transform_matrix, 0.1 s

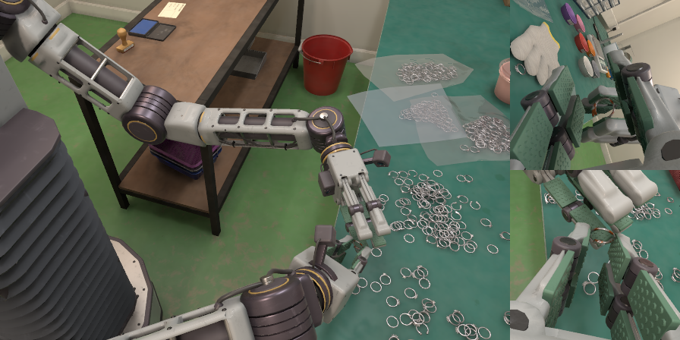R 783 77 131, 31 79 -53, 93 -37 0, 20. L 805 123 146, 50 -86 -10, -6 -16 99, 34. Camera 743 -287 700, -21 64 -74, 95 32 0
right matrix: 0.198 0.928 0.315 0.783 0.495 -0.372 0.785 0.077 0.846 0.000 -0.533 0.131; gripper: 0.020
left matrix: 0.864 -0.063 0.500 0.805 0.486 -0.155 -0.860 0.123 0.131 0.986 -0.104 0.146; gripper: 0.034

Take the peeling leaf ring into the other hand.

right gripper: 0.014
left matrix: 0.864 -0.063 0.500 0.805 0.486 -0.155 -0.860 0.140 0.131 0.986 -0.104 0.148; gripper: 0.040
